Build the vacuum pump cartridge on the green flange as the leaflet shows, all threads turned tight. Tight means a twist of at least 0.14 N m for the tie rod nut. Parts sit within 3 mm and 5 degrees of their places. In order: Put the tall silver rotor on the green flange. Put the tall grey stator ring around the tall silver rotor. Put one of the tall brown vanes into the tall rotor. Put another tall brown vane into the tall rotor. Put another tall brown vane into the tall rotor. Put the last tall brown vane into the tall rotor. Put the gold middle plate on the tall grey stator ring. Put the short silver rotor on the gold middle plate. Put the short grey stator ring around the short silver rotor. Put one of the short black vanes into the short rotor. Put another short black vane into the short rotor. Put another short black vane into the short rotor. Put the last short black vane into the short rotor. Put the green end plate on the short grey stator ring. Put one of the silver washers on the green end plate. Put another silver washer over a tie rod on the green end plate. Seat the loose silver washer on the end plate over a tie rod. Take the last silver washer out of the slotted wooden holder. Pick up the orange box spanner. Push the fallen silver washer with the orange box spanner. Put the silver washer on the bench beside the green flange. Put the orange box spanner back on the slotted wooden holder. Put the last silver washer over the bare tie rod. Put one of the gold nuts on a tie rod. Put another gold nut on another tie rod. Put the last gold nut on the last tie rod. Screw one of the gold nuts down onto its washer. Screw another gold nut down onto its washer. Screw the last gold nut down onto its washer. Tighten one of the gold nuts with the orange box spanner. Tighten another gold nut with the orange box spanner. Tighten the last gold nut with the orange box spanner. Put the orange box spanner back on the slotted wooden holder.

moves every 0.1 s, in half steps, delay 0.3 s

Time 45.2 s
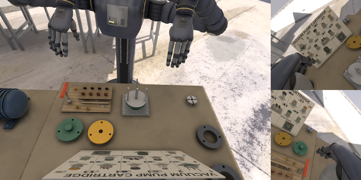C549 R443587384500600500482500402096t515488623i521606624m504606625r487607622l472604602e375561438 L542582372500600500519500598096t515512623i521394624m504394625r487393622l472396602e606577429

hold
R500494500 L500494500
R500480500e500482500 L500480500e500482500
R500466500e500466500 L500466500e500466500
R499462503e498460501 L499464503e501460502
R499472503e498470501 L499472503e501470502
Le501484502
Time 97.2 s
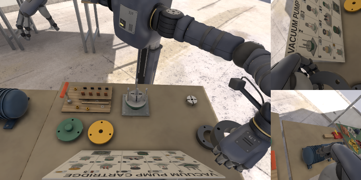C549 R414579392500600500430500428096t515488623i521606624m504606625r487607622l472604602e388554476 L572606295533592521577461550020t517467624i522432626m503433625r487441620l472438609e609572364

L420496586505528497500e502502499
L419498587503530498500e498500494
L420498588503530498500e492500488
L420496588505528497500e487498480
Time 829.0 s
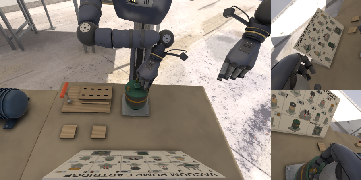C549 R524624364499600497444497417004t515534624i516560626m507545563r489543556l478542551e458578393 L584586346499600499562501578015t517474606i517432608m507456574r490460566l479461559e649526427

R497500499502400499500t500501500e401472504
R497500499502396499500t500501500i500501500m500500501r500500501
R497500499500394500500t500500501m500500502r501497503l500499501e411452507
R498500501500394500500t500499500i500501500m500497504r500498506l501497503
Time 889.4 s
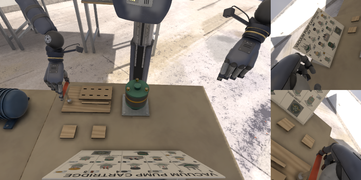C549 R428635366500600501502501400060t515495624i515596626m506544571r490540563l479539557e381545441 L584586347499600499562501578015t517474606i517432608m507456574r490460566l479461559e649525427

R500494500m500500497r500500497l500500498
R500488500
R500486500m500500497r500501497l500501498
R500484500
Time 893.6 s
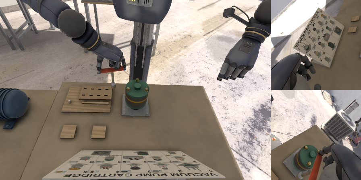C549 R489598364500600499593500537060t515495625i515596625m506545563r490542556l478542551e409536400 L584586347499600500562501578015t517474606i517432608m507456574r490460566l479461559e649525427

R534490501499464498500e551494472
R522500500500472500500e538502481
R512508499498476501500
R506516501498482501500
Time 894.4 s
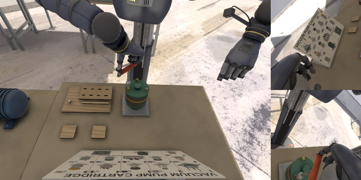C549 R502596364501600498564501576060t515495625i515596625m506545563r490542556l478542551e427538390 L584586346499600499562501578015t517474606i517432608m507456574r490460566l479461559e649526427

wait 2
R498502501
R499504503t499512502r500501499
R501506502
R500506500
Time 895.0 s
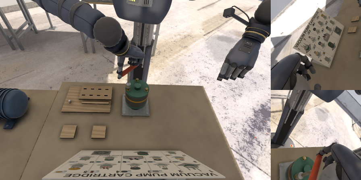C549 R502597364501600499564501577060t515495625i515596625m506545563r490542556l478542551e427538390 L584586347499600500562501578015t517474606i517432608m507456574r490460566l479461559e649526427

R500506500
R500504500
R500504500
hold
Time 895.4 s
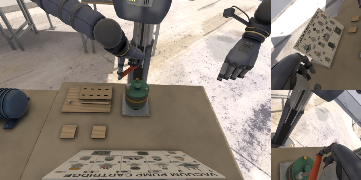C549 R502599364501600499564501577060t515495625i515597625m506545563r490543556l478542551e427539390 L584586347499600500562501578015t517474606i517432608m507456574r490460566l479461559e649526427

R499502503
hold
R500502500
hold
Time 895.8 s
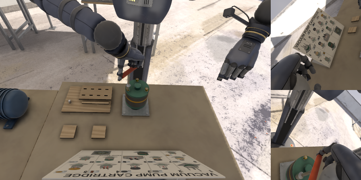C549 R502600364501600499564501577060t514495625i515597625m506545563r490543556l478542551e427540390 L584586346499600500562501578015t517474606i517432608m507456574r490460566l479461559e649526427

hold
hold
hold
R498502501t501512502i500487502
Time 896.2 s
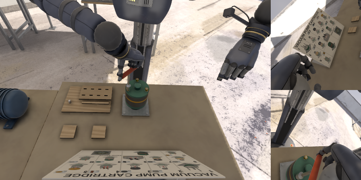C549 R502600364501600499564501577060t514495625i515597625m506545563r490543556l478542551e427540389 L584586346499600500562501578015t517474606i517432608m507456574r490460566l479461559e649526427

hold
R500504500
R500504500
R500504500
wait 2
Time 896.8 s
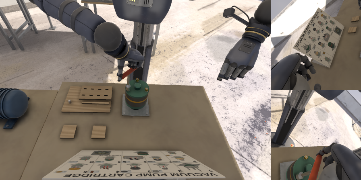C549 R502601364501600499564501577060t515495625i515597626m506545563r490543556l478542551e427541390 L584586347499600500562501578015t517474606i517432608m507456574r490460566l479461559e649526427

R501500502
hold
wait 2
R500500500500518500500
R500500500500540500500e465494516
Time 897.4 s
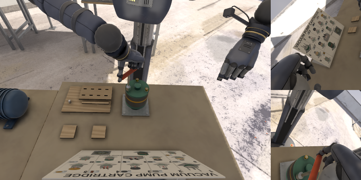C549 R502602364501600499564501577060t515495625i515597626m506545563r490543556l478542551e428541389 L584586346499600500562501578015t517474606i517432608m507456574r490460566l479461559e649526427

R497500499500558500500
R497500499499570498500e448480526
R500500500499576498500
R502500499500576500500e460458527
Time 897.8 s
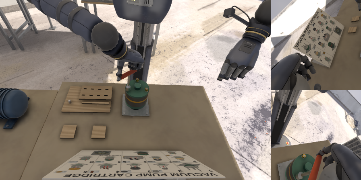C549 R502602364500600499586501551061t515495625i515597626m506545563r490543556l478542551e422540392 L584586346499600500562501578015t517474606i517432608m507456574r490460566l479461559e649525426

R501500497500576500500 Le500504500
R501500497500576500500e485434517
R501500497499564498500
R501500497500550500500t503512501e518430505
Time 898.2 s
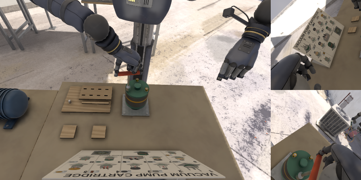C549 R503602364499600498600501504060t514495625i516597626m506545563r490543556l478542551e413530398 L584586347499600500562501578015t517474606i517432608m507456574r490460566l479461559e649526427

R499500496500530500500
Rt505512501i498487501
hold
Rt506512502
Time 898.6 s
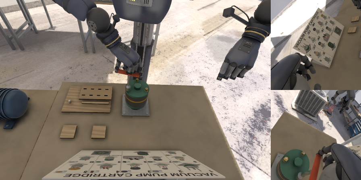C549 R503602363499600498595500467060t513495624i517596626m506545563r490543556l478542551e415518399 L584586347499600499562501578015t517474606i517432608m507456574r490460566l479461559e649526427

R499498498
hold
R499498498501504502500t504515502i498486501
R500500500501518502500t504517502i498484501
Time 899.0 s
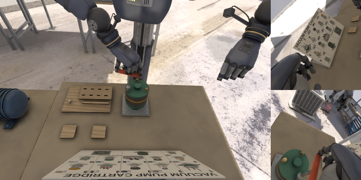C549 R503602363499600498595500467060t515495624i516596626m506545563r490543556l478542551e415518399 L584586347499600499562501578015t517474606i517432608m507456574r490460566l479461559e649526427

R499500503500532500500e520464501
R499500503500540500500t505518502e498500501
R499500503501546502500e480540499
R500500500501554502500
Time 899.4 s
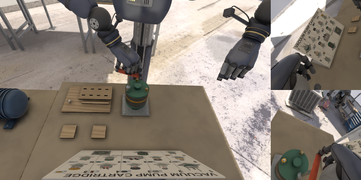C549 R503602363499600498590500457059t514496624i516595626m506545563r490543556l478542551e417514399 L584586347499600500562501578015t517474606i517432608m507456574r490460566l479461559e649526427

R498500497500558500500t500516501i500484501
R499500498499552498500t497508499i501488499
R500500500500544500500t497507499i501492499
R503500501500526500500t499516496i501485496
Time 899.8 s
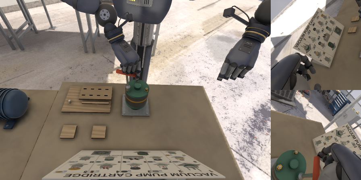C549 R503602363499600499565500424034t517513626i515579627m506545563r490543556l478542551e414522398 L584586346499600500562501578015t517474606i517432608m507456574r490460566l479461559e649526427

Rt499498499i499494499m500499512r500497510l501497509
R500500500t499502500i499496500
R498500501500500500500i500502501m500500506r500499505l500499504
Rt500502500m500500499
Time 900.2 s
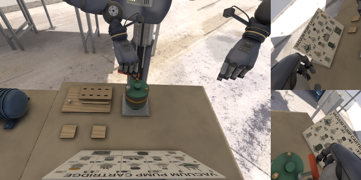C549 R503602363499600499552500414017t516524624i516568624m506544566r490542558l479540553e416525397 L584586347499600499562501578015t517474606i517432608m507456574r490460566l479461559e649526427

Ri500502500r500500498l500500498
Rt501498500i500503500m500500498r500500498l500500498
Rt501494500i500506500r500500499l500500499
Rt500485500i500515500m500500501r500500501l501500501
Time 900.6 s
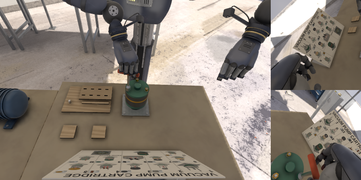C549 R503602364499600499552500414019t515522624i516570625m507543571r490541563l478539557e416525397 L584586347499600499562501578015t517474606i517432608m507456574r490460566l479461559e649526427

Rt500486500i500515500m500500503r500500502l501500502
Rr500500502
Rt500495500m500500502r500500502l500500502
Ri500502500r500500502
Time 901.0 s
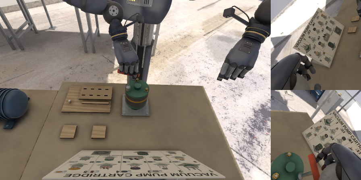C549 R503602363499600499552500414041t515508624i515585625m507543572r490541563l479539558e416525397 L584586347499600499562501578015t517474606i517432608m507456574r490460566l479461559e649526427

hold
Rm500500501
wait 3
R500496500
R500490500
R500482500
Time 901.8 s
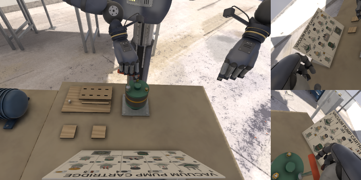C549 R503602364499600499552500414046t515505624i515588625m506543574r490541566l479539559e416525397 L584586347499600499562501578015t517474606i517432608m507456574r490460566l479461559e649526427

R500476500
R498476501500496500500
R495480503502488499500
R495486503502470496500
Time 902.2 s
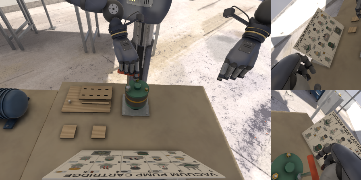C549 R503599363499600499552500414046t515505624i515588625m506543574r490541566l479539559e415523398 L584586346499600500562501578015t517474606i517432608m507456574r490460566l479461559e649526427

R497492502502450499500e488466518
R497494499500440500500e502454513
R499494498500440500500
R502498499500444500500e494510502
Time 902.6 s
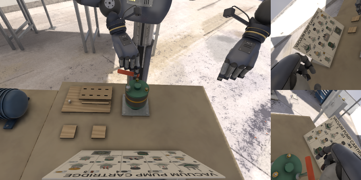C549 R503596364500600500565500424046t515505624i515588625m506543574r490541566l479539559e412518401 L584586347499600499562501578015t517474606i517432608m507456574r490460566l479461559e649526427

R502500499499446498500e479560497
R497500499501446497500e475592495
R496502501500436500500e488618489
R496504501501420502500e511610480
